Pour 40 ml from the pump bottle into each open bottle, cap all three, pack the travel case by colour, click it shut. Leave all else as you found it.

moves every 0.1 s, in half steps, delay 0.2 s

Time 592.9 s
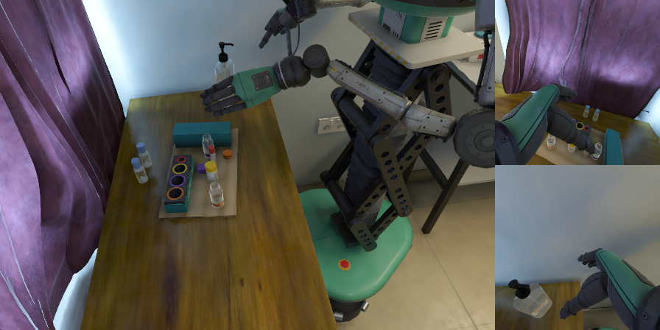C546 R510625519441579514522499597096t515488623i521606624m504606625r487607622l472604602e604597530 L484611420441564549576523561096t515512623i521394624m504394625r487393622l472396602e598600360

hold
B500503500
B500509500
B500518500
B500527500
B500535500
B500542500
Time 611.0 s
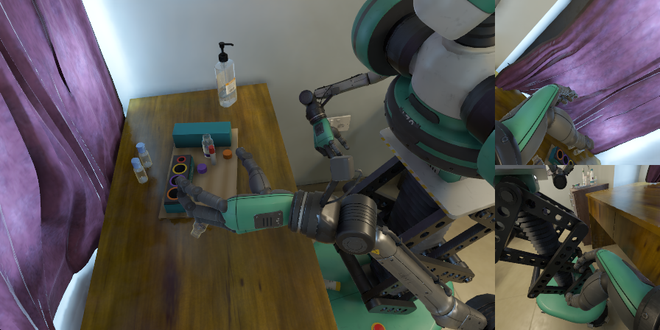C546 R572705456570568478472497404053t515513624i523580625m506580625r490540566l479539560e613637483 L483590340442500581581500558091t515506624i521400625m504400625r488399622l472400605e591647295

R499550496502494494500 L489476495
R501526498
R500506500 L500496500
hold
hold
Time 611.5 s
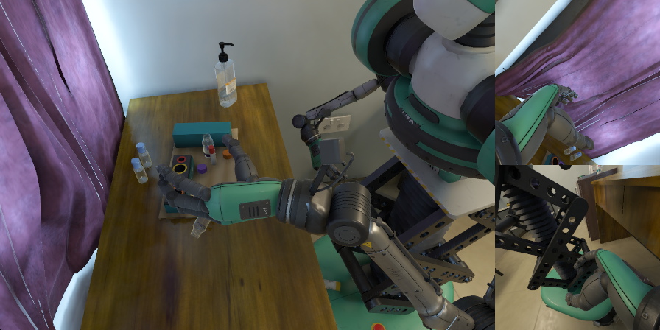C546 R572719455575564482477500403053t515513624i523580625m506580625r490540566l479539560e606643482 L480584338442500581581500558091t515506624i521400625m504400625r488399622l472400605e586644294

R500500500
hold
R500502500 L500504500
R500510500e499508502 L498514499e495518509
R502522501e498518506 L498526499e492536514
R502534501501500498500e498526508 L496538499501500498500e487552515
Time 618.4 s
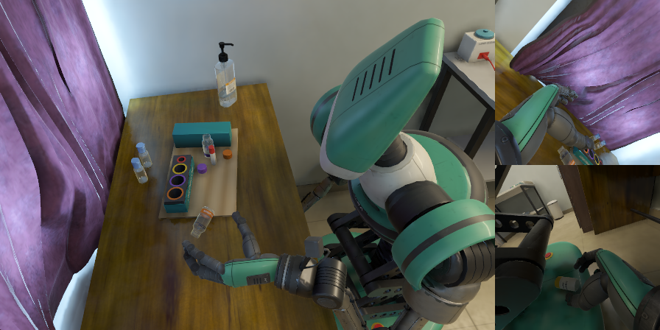C546 R552799395580557481476500403053t515513624i523580625m506580625r490540566l479539560e570715453 L480633338442500581581499558091t515506624i521400625m504400625r488399622l472400605e565710305

R520522495e500500494
R520518495500502500500
R514510496
hold
hold
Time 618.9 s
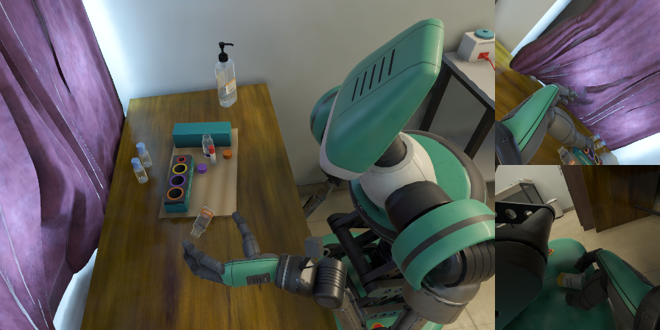C546 R558805393580557480476500403053t515513624i523580625m506580625r490540566l479539560e569716451 L480633338442500581581499558091t515506624i521400625m504400625r488399622l472400605e565710305

hold
R499500502t500505500i500495500m500495500
hold
Rt500505500m500495500
Rt500504500i500496500m500495500
Rt500504500i500496500m500495500
Ri500496500m500495500
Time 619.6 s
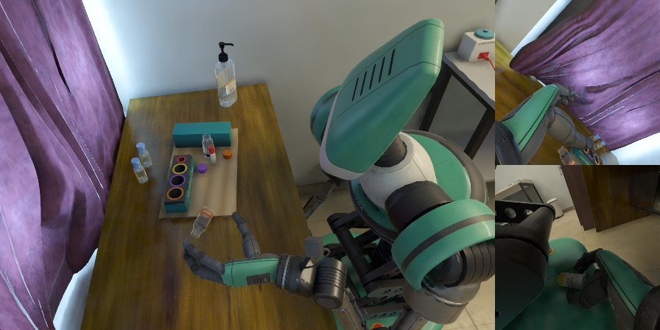C546 R558805394580557480476500403043t515518624i523576625m506575625r490540566l479539560e569716451 L480633338442500581581499558091t515506624i521400625m504400625r488399622l472400605e565710305

Rt500503500i500496500m500495500
Rt500504500i500497500m500495500
Ri500496500m500495500
Rt500504500m500495500
Rt500501500i500499500m500498500
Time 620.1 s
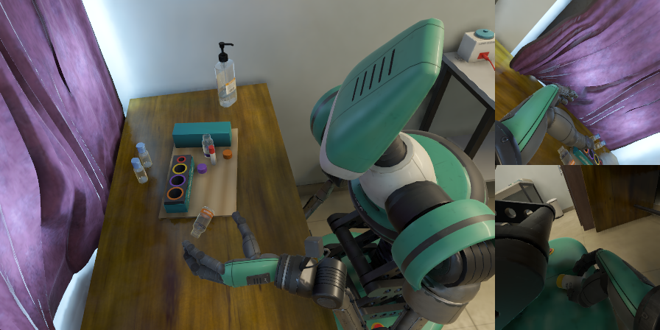C546 R558805394580557480476500403032t515522624i523570625m506568625r490540566l479539560e569716451 L480633338442500581581499558091t515506624i521400625m504400625r488399622l472400605e565710305

R501500498502500507500t499493500i500508500m500512499
R502500499504502514500t499492500m500515499
R502500499504502516500t499492500m500511500
R502502499501502511500t500498500m500502500
hold
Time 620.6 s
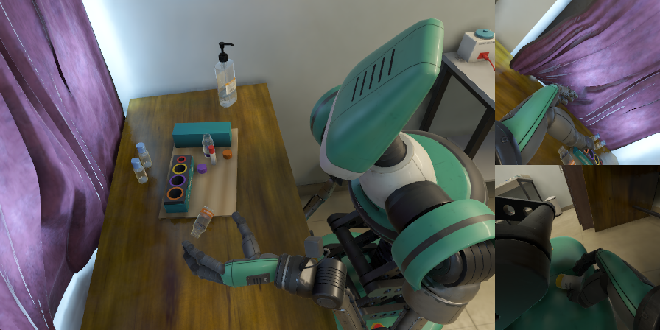C546 R558805393577561481475501403041t515519624i523574625m506575625r490540566l479539560e572715452 L479633338442500581581499558091t515506624i521400625m504400625r488399622l472400605e565710305

R500500500499500502500m500498500
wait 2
Rt500501500
Rt500505500i500496500m500496500
hold
Rt500505500m500496500
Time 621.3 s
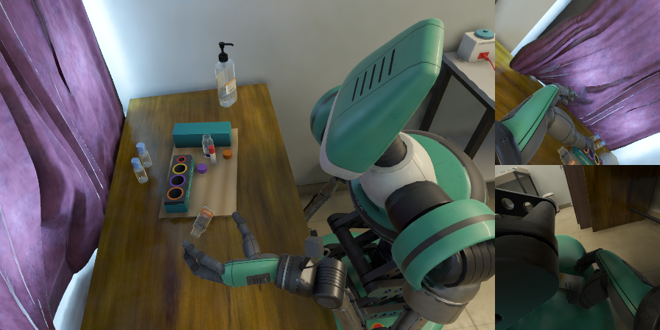C546 R558806393573565481474500403045t515517624i523576625m506576625r490540566l479539560e574714453 L480633338442500581581499558091t515506624i521400625m504400625r488399622l472400605e565710305

Rt500504500i500496500m500496500
Rt500504500m500496500
Rt500504500i500496500m500496500
Rt500504500i500496500m500496500
Rt500504500m500496500
